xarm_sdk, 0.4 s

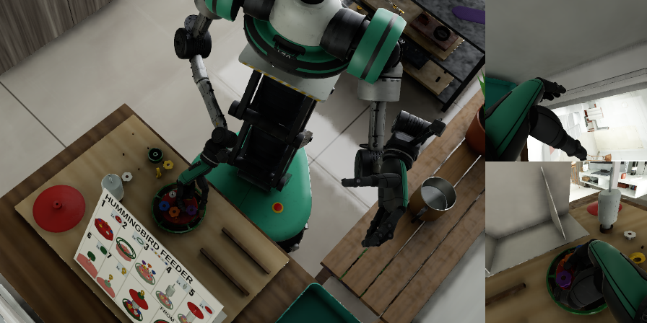R 468 -55 80, 59 43 -68, 58 -82 -2, 22, tips 15 21 124, 15 72 125, 6 43 73, -10 41 64, -22 40 58. L 530 323 673, 83 -55 10, -55 -78 31, 96, tips 15 12 123, 21 -106 124, 4 -106 125, -13 -107 122, -28 -104 102. Base. Camera 1011 224 1628, -43 -13 -89, -47 88 10
right.set_servo_cartesian([468.1, -54.7, 80.5, -178.7, -46.8, 34.4])
right.set_gripper_position(191)
right.move_thumb(14.7, 21.2, 124.3)
right.move_index(15.0, 72.3, 125.4)
right.move_middle(6.5, 43.3, 73.3)
right.move_ring(-9.8, 41.1, 64.2)
right.move_little(-21.9, 39.8, 58.3)
left.set_servo_cartesian([529.8, 322.6, 673.1, 71.2, -71.1, 74.5])
left.set_gripper_position(850)
left.move_thumb(15.0, 12.0, 123.1)
left.move_index(21.1, -105.6, 124.2)
left.move_middle(4.0, -106.2, 125.3)
left.move_ring(-12.6, -106.9, 121.5)
left.move_little(-28.1, -104.4, 102.2)
base.move(0.0, 0.0, 0.0)

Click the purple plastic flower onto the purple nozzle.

right.set_servo_cartesian([457.5, -39.0, 78.6, -174.2, -47.8, 34.7])
right.set_gripper_position(197)
right.move_thumb(14.8, 21.0, 124.3)
right.move_index(15.0, 71.5, 125.3)
right.move_middle(6.4, 43.4, 73.7)
right.move_ring(-9.8, 40.1, 65.2)
right.move_little(-20.7, 38.7, 59.7)
left.set_servo_cartesian([529.7, 322.3, 673.2, 71.2, -71.1, 74.5])
